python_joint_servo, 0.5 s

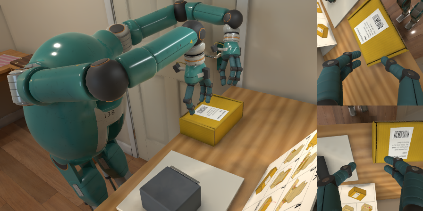R joints 111 35 -73 87 100 -91 -1, 466 25 1049, 5 3 -100, 21 98 4, 61, tips 0 -40 146, 12 38 147, -12 39 147. L joints 91 81 -72 93 124 -70 -19, 509 244 1034, 7 -50 -86, -66 62 -42, 43, tips 0 33 146, 12 -28 147, -12 -28 146. Torso joints 467. Base. Camera 719 -694 1503, -42 75 -51, 89 44 -9
right.servo_j([1.941, 0.602, -1.272, 1.512, 1.747, -1.594, -0.023])
right.gripper.move(0.061)
right.move_thumb(0.000, -0.040, 0.146)
right.move_index(0.012, 0.038, 0.147)
right.move_middle(-0.012, 0.039, 0.147)
left.servo_j([1.594, 1.417, -1.264, 1.627, 2.161, -1.221, -0.330])
left.gripper.move(0.043)
left.move_thumb(0.000, 0.033, 0.146)
left.move_index(0.012, -0.028, 0.147)
left.move_middle(-0.012, -0.028, 0.146)
torso.move(0.467)
base.move(0.000, 0.000, 0.000)

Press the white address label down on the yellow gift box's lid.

right.servo_j([1.845, 1.077, -1.154, 2.034, 1.818, -1.547, -0.009])
right.gripper.move(0.062)
right.move_middle(-0.012, 0.040, 0.147)
left.servo_j([1.765, 1.351, -1.300, 1.424, 2.034, -1.506, -0.591])
left.gripper.move(0.047)
left.move_index(0.012, -0.031, 0.147)
left.move_middle(-0.012, -0.031, 0.146)
torso.move(0.468)
